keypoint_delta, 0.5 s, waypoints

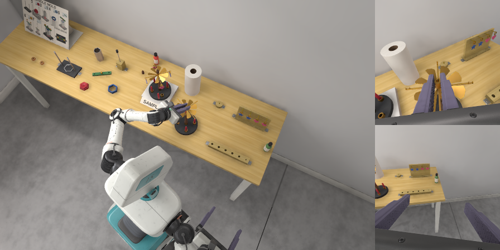R 181 1238 121, 51 53 68, 76 9 -64, 128. L 22 1403 744, 63 56 54, 65 0 -76, 14. Base. Camera 1642, 2 91 41, 100 -2 0

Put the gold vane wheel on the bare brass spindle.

R500500500 L500529499497500505505500496 B500500500
